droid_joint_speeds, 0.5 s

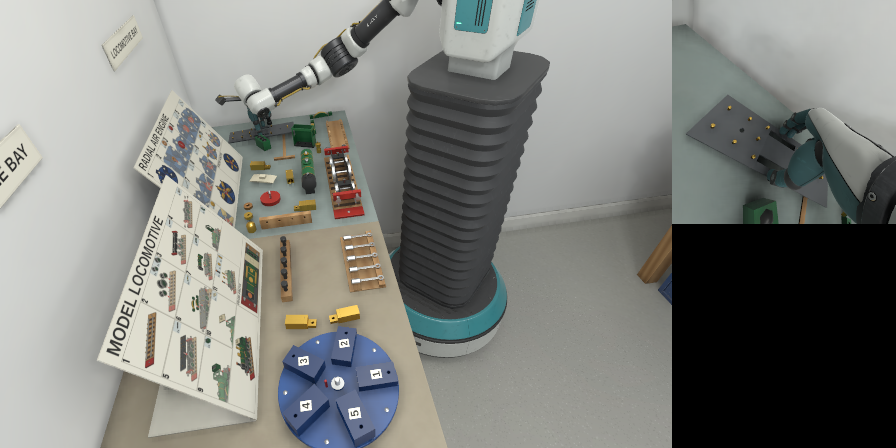R joints 10 46 59 13 -95 113, 260 -682 873, -4 3 -100, -70 -72 0, 61, tips 15 10 125, 23 84 125, 7 87 125, -10 42 57, -22 41 52. Torso joints 449. Base. Camera 1053 397 1553, -54 -50 -67, -63 77 -8

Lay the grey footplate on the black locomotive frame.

[-0.21, 0.27, 0.45, 0.35, -0.26, 0.06, 0.52, -0.001, 0.002, 0.000, 0.000, 0.000, 0.000, 0.001, -0.004, -0.001, 0.000, 0.000, 0.000, 0.002, 0.002, -0.002, 0.000, 0.000, 0.000, 0.000]
